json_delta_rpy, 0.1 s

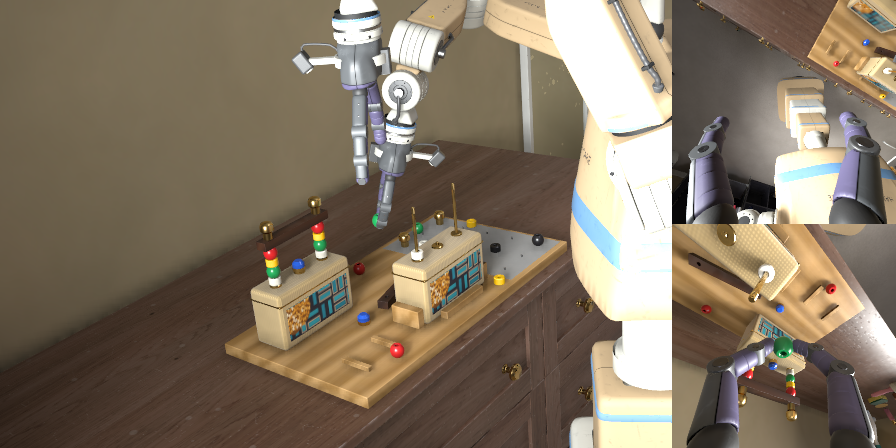R 439 -184 232, 26 4 -96, -16 99 0, 17, tips 0 -18 145, 0 15 145. L 375 165 474, 0 0 -100, 0 -100 0, 126, tips 0 75 146, 0 -74 147. Base. Camera 158 1274 858, 22 -89 -39, -97 -19 -12

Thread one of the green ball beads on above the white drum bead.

{"right": {"position": {"x": -13.2, "y": -8.8, "z": 11.0}, "grip": 0.02}, "left": {"position": {"x": -0.2, "y": 0.4, "z": 0.0}}}
